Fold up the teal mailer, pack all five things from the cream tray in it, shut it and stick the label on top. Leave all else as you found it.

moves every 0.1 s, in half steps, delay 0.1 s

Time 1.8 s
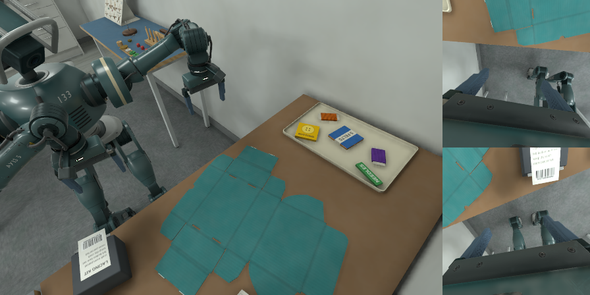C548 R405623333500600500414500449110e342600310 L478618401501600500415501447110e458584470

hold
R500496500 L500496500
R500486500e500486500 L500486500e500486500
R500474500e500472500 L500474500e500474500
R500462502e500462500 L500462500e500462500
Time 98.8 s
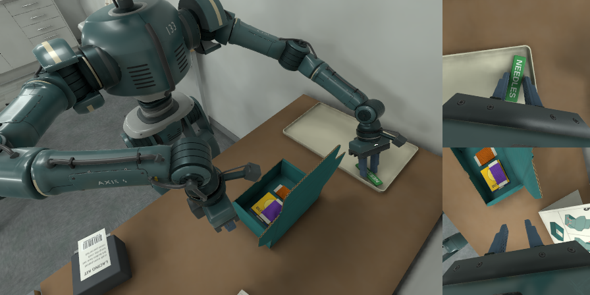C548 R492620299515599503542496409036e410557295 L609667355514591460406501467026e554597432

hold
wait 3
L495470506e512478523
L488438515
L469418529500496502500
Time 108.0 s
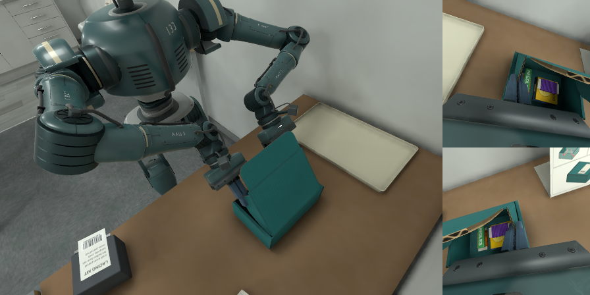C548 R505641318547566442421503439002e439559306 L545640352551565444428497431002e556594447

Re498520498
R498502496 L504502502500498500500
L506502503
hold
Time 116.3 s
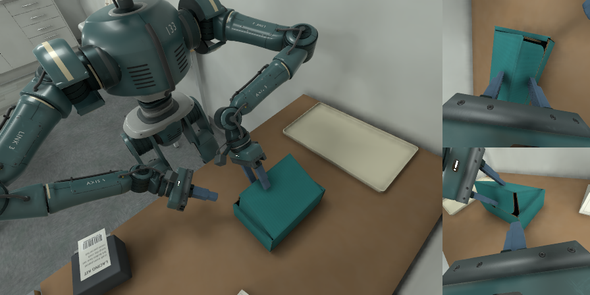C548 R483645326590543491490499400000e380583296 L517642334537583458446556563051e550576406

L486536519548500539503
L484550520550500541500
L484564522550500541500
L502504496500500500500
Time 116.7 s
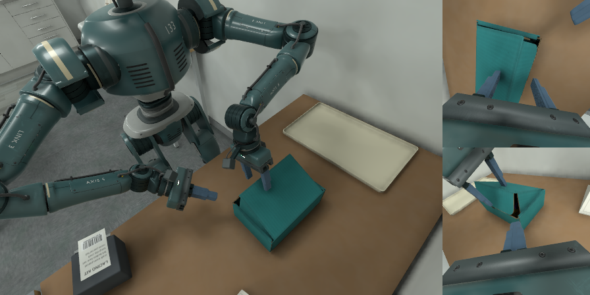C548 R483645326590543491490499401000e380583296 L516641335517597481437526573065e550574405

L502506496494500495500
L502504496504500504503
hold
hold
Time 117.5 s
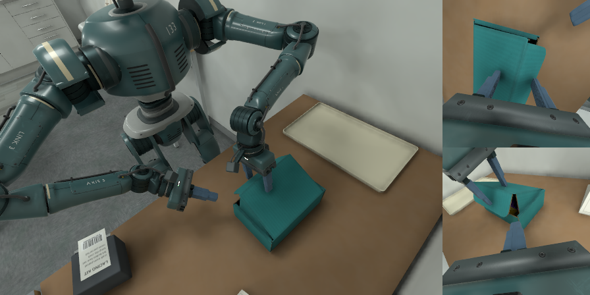C548 R483645326590543491490499401000e380583296 L516641335515598484436522574065e550574405

L511486489494502497500
L509488493
L504496496
hold
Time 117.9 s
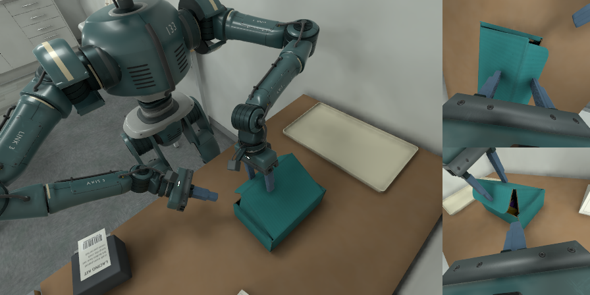C548 R483645326590543491490499401000e380583296 L517639333516597482437524574062e550573405

hold
hold
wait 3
L502502500
L504502500
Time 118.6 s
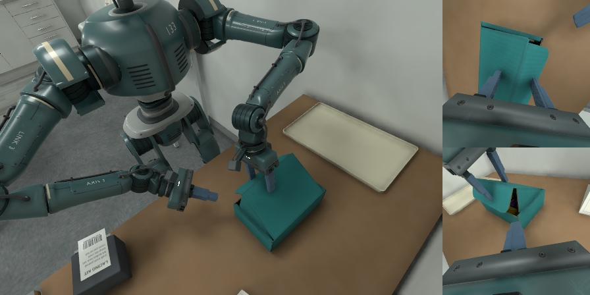C548 R483645326590543491490499401000e380583296 L518639333516597482437524574062e550573405

hold
hold
hold
L507506495482502482486
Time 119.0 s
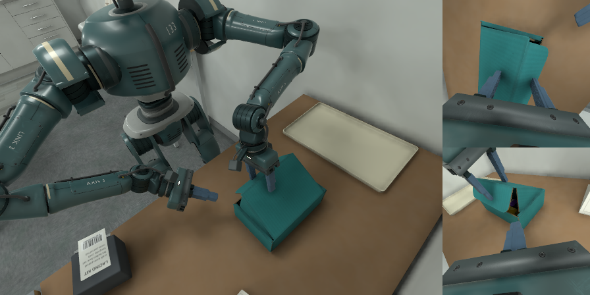C548 R483645326590543491490499401000e380583296 L518639333516597482437524574062e550573405

L511510491461502466474
L511508489456502463500
L509506489461500470500
L505504492478500482500
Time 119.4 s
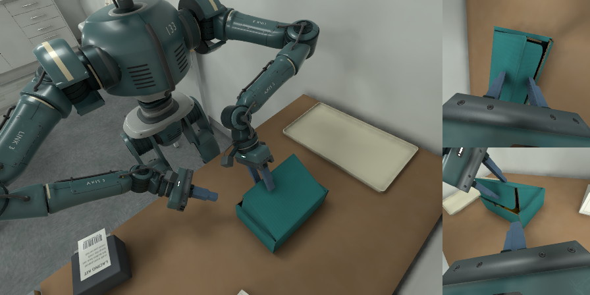C548 R483645326590543491490499401000e380583296 L520640331536583458447555564040e551574407

L500502498493500493497
hold
hold
L497514506492500495500
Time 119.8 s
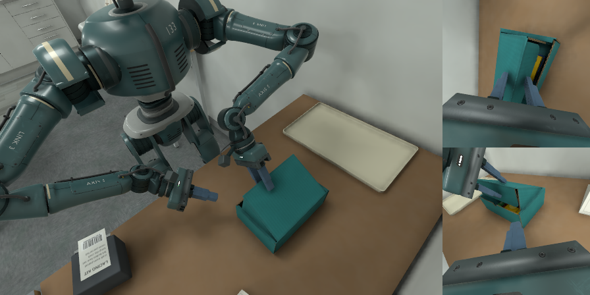C548 R484645326590543491490499401000e380583296 L521640331540578452450562560035e551576407

L497526510487498491500
L497522508491498491500
hold
hold
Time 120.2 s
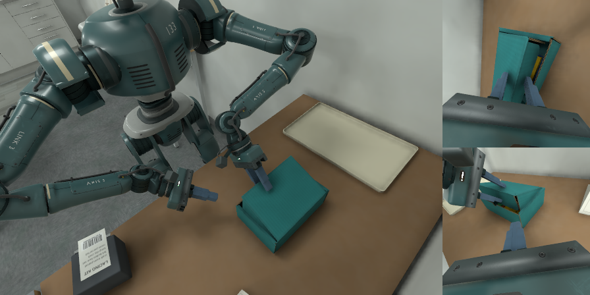C548 R483645326590543491490499401000e380583296 L520643332545573448453569555035e550579407

hold
L497508508520500516512
L493510513539500532521
L488510515546498541500
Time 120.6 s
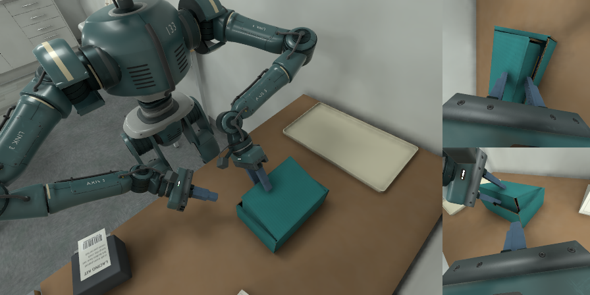C548 R483645326590543491490499401000e380583296 L520644333539581455448559561042e550579407

L486512515550500543516
L486520515550500543500
L489526511544500541500
L491530509531500529500e486514480
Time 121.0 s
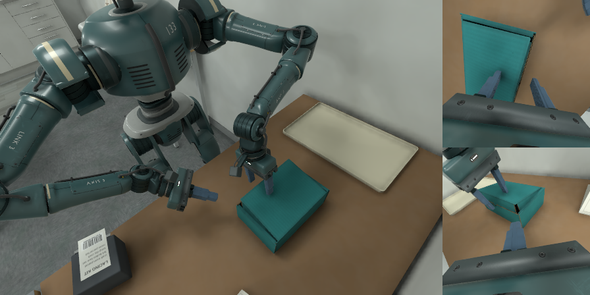C548 R483645326590543491490499401000e380583296 L517648336511599488436516575062e550577406

L493528505516500516500e489512487
L496518502508500505500
L498508502
hold
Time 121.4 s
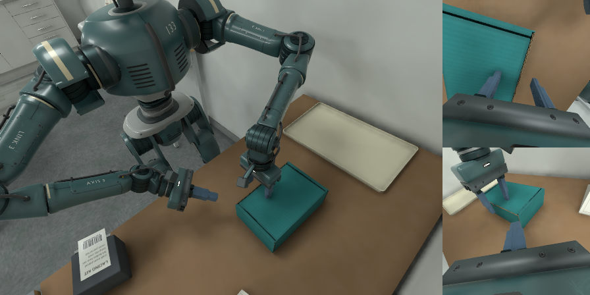C548 R483645326590543491490499401000e380583296 L516652337500600500435500576062e548580403

hold
hold
R500492500e500490500 L500494500e500494502
R500476500e500476500 L500478500e500478502
R500460500e500460500 L500460500e500460500
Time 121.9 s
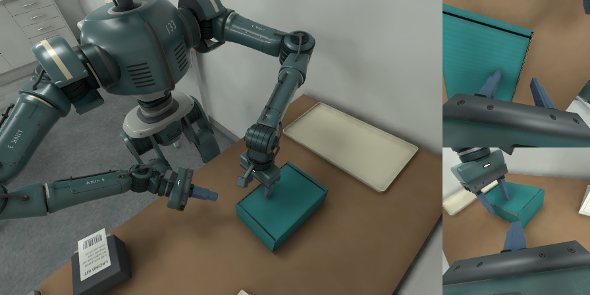C548 R483644326590543491490499401000e380583296 L516651337500600500435500576062e547579403

R500448500e498452500 L500450500e502452500
R500446500e496450500 L502446500e502452502
R500450500e498452500 L502450500e502454502
R500456500e500454500 L500454500e500454500
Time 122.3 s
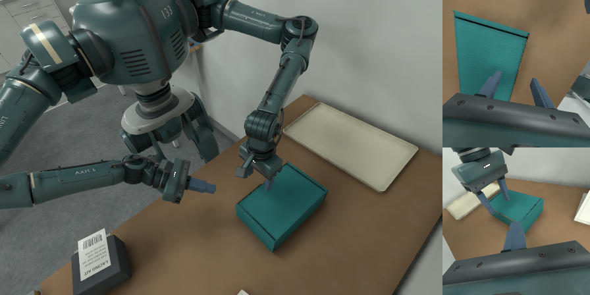C548 R483633326590543491490499401000e380573296 L516640337500600500435500576062e548570403

R500460500e502458500 L498460500e500456500
R500470500e502464500 L498470500e498462500
R500486500 L500486500e500480502
hold
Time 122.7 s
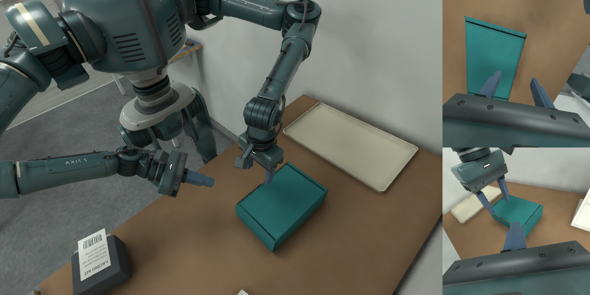C548 R483625326590543491490499401000e380564296 L516632337500600500435500576062e548561403

hold
hold
hold
R464504494487498505514
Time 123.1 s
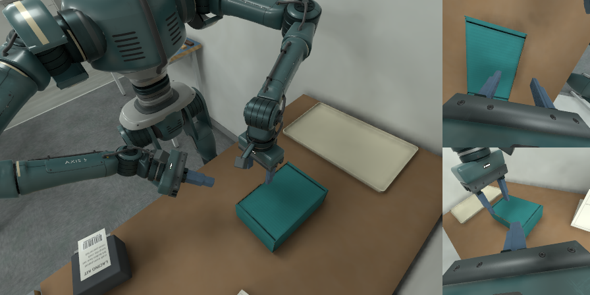C548 R483626326590543491490499401000e380563296 L516632337500600500435500576062e548560403

R425510490473494509510e425494520
R393514487460492514500e390494537
R377516483454492517507e376488551
R371516482452490517500e379476564
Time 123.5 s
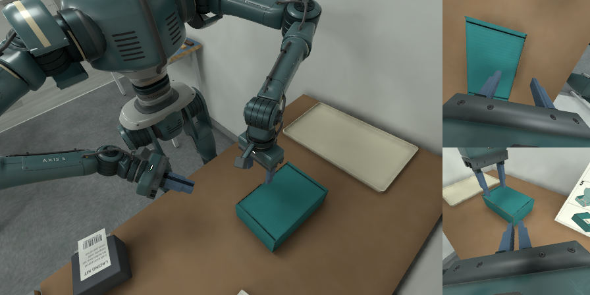C548 R466628324586548484495477403010e367562301 L516632337500600500435500576062e547560403

R371518482452490517507e388466571
R371518482452490517500
R369518482452492519506
R369516482452492519500
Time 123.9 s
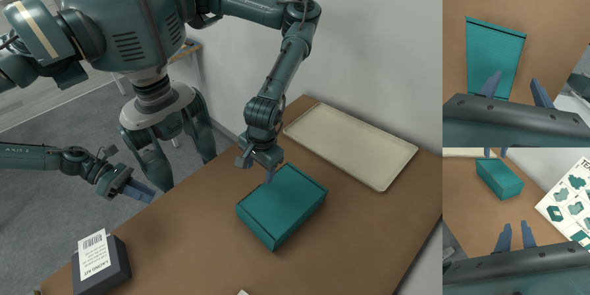C548 R438632320581552472508444417026e343555315 L516632337500600500435500576062e548560403

R369518480452490517506
R369518480452490517500e474452537
R369516482450490517509e490462517
R371514482452492517500e500476504
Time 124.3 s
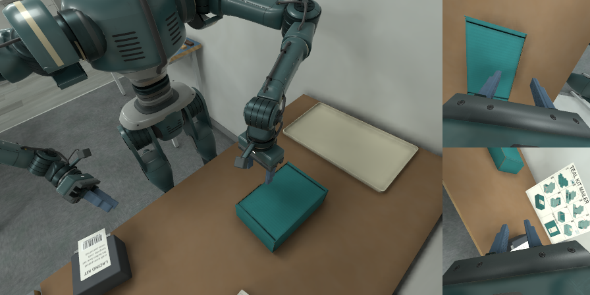C548 R409635317576551459522421443038e332543327 L516632337500600500435500576062e548560403

R377514483454492517500e502490498
R403512486462492514500e507500489
R433508489473496509500e510510485
R466504494485498504500
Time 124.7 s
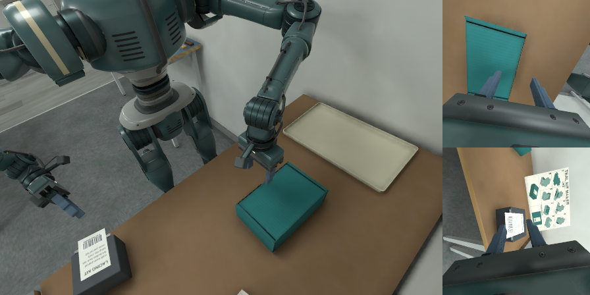C548 R384637314573545448536411473042e333541326 L516632337500600500435500576062e547560403

R488502499
hold
hold
hold
hold
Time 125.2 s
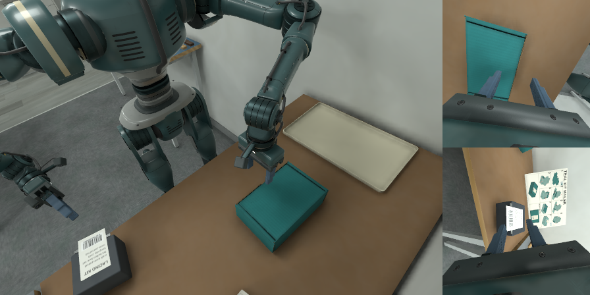C548 R383638314573544448536410475042e334541325 L516632337500600500435500576062e547560403

R502500498
R504500498
hold
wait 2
R515528492492502481500 L530502497498500504488
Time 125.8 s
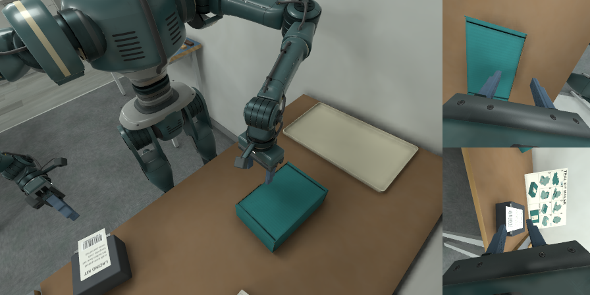C548 R383638313573544448536410475042e334541325 L516632337500600500435500576062e547560403

R528554483486502462492 L561506494493500505474
R537558472484502460500e548634465 L577508492493500507500
R538546466487502468493e542604484 L579508494493500507470
R530528463494502483500 L581508495493500507500
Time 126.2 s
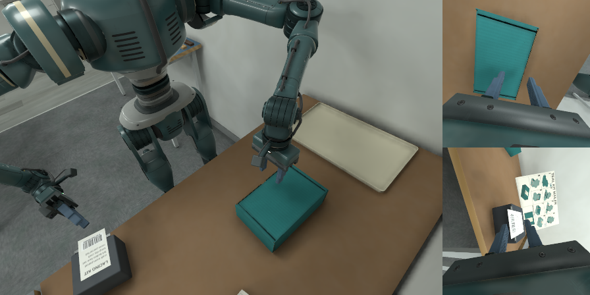C548 R388646310580524445517403482034e340561319 L526633336497600497435500576043e550561407

R524512462 L583508495493500505475
R513504475 L583508493491502505500
L581508495491500507483
L569506495493500505500
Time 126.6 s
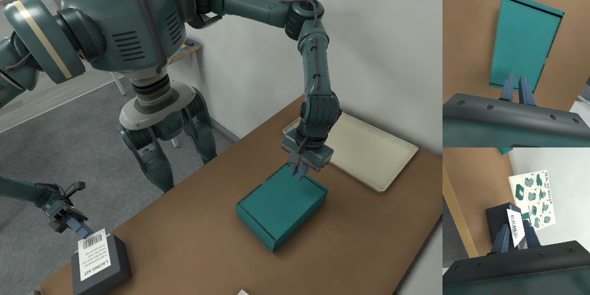C548 R393650303581516444509402485030e344568317 L544635335491599492436500576009e552563412

R500500500500500500470 L557504496496500504500
R500500500 L530502497
hold
L500500498
